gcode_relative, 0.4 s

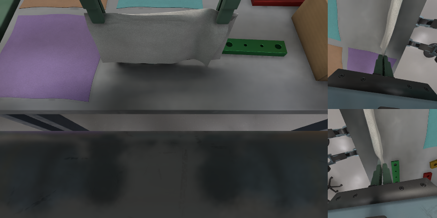R 440 -98 140, 0 0 -100, 100 1 0, 5. L 439 108 141, 1 0 -100, -100 -1 -1, 2. Base. Head 0 69. Camera 199 0 325, 36 0 -93, 0 -100 0

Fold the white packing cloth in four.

T1 G91 G1 X15.8 Y0.4 Z-27.3 A0.1 B5.9 C-0.1 S4.4
T2 G91 G1 X14.3 Y-0.3 Z-27.1 A0.0 B6.0 C0.2 S0.0
